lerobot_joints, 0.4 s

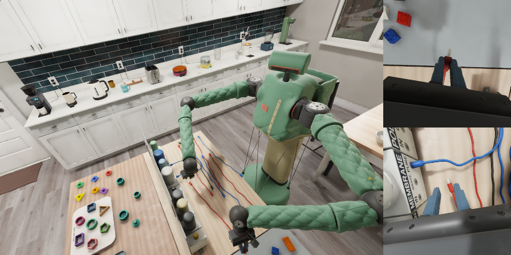R joints 88 19 -105 86 -99 93 -22, 824 -26 98, 0 -34 -94, -100 -1 0, 28. L joints 89 61 -103 99 -111 86 -60, 793 504 127, 6 34 -94, 98 -19 0, 14. Torso joints 697. Base. Camera 1054 684 1120, -31 -72 -62, -88 47 -10
{"right_j1.pos": 87.7, "right_j2.pos": 19.2, "right_j3.pos": -104.5, "right_j4.pos": 85.9, "right_j5.pos": -99.2, "right_j6.pos": 92.9, "right_j7.pos": -22.2, "right_grip.pos": 26, "left_j1.pos": 88.6, "left_j2.pos": 61.2, "left_j3.pos": -102.5, "left_j4.pos": 98.6, "left_j5.pos": -111.1, "left_j6.pos": 85.8, "left_j7.pos": -60.5, "left_grip.pos": 12, "t1.pos": 696.7, "forward.pos": 0.0, "left.pos": 0.0, "turn_left.pos": 0.0}

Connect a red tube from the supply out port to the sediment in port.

{"right_j1.pos": 86.5, "right_j2.pos": 18.8, "right_j3.pos": -105.6, "right_j4.pos": 85.9, "right_j5.pos": -101.2, "right_j6.pos": 91.0, "right_j7.pos": -24.4, "right_grip.pos": 26, "left_j1.pos": 88.6, "left_j2.pos": 61.2, "left_j3.pos": -102.5, "left_j4.pos": 98.6, "left_j5.pos": -111.1, "left_j6.pos": 85.8, "left_j7.pos": -60.4, "left_grip.pos": 0, "t1.pos": 696.6, "forward.pos": 0.0, "left.pos": 0.0, "turn_left.pos": 0.0}
